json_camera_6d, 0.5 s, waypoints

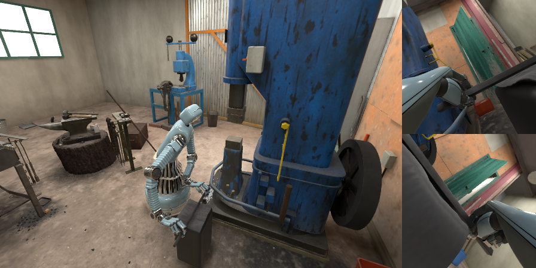R -122 649 1178, 43 88 -21, 67 -46 -58, 0, tips 14 87 123, 24 92 126, 7 96 127, -10 64 58, -22 62 51. L 34 505 1509, 45 88 -17, -67 46 58, 0, tips 17 -86 123, 24 -94 126, 6 -91 126, -11 -92 122, -28 -97 106. Camera 1481, 0 -91 -40
{"right": {"position": [-0.122, 0.649, 1.178], "rotation": [0.606, -0.108, 0.788, 0.671, -0.462, -0.580], "gripper": 0.000, "thumb": [0.014, 0.087, 0.123], "index": [0.024, 0.092, 0.126], "middle": [0.007, 0.096, 0.127], "ring": [-0.010, 0.064, 0.058], "little": [-0.022, 0.062, 0.051]}, "left": {"position": [0.034, 0.505, 1.509], "rotation": [-0.589, 0.151, -0.794, -0.670, 0.457, 0.584], "gripper": 0.000, "thumb": [0.017, -0.086, 0.123], "index": [0.024, -0.094, 0.126], "middle": [0.006, -0.091, 0.126], "ring": [-0.011, -0.092, 0.122], "little": [-0.028, -0.097, 0.106]}}

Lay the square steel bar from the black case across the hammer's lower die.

{"right": {"position": [-0.104, 0.576, 1.200], "rotation": [0.589, -0.113, 0.800, 0.681, -0.463, -0.567], "gripper": 0.000, "thumb": [0.018, 0.101, 0.116], "index": [0.022, 0.081, 0.122], "middle": [0.006, 0.088, 0.122], "ring": [-0.011, 0.065, 0.058], "little": [-0.021, 0.062, 0.051]}, "left": {"position": [0.046, 0.430, 1.532], "rotation": [-0.557, 0.160, -0.815, -0.686, 0.464, 0.560], "gripper": 0.000, "thumb": [0.018, -0.097, 0.118], "index": [0.023, -0.086, 0.123], "middle": [0.006, -0.087, 0.125], "ring": [-0.011, -0.092, 0.122], "little": [-0.028, -0.096, 0.106]}}
